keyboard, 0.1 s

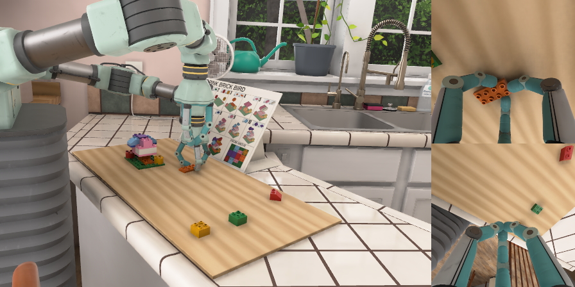R -44 249 870, -1 100 0, 64 0 -77, 0, tips 0 -7 146, 5 5 147, -8 4 147. L -52 431 1153, 0 100 0, 73 0 69, 26, tips 0 17 128, 22 -7 132, -22 -8 132. Base. Camera 442, 1 28 96, 100 -5 0

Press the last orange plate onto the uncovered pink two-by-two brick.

L> x15
